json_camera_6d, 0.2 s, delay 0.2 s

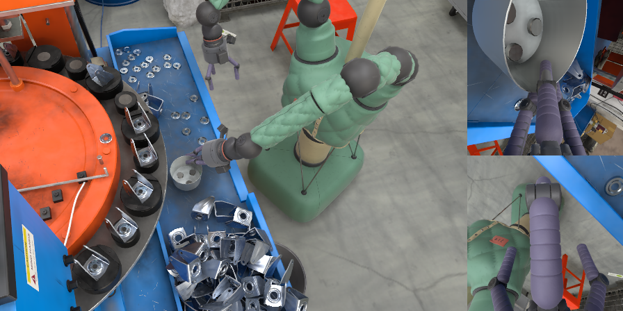R -44 -261 1444, 14 73 67, -99 8 12, 102. L -140 11 1332, -75 16 64, -65 -8 -75, 10. Camera 1940, 6 -52 -85
{"right": {"position": [-0.044, -0.261, 1.444], "rotation": [-0.030, 0.681, -0.732, -0.989, 0.084, 0.119], "gripper": 0.102}, "left": {"position": [-0.140, 0.011, 1.332], "rotation": [0.072, 0.984, -0.160, -0.653, -0.075, -0.754], "gripper": 0.010}}

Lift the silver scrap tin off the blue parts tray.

{"right": {"position": [-0.043, -0.261, 1.444], "rotation": [-0.030, 0.681, -0.732, -0.989, 0.084, 0.119], "gripper": 0.102}, "left": {"position": [-0.089, -0.011, 1.323], "rotation": [0.072, 0.984, -0.161, -0.651, -0.076, -0.755], "gripper": 0.000}}
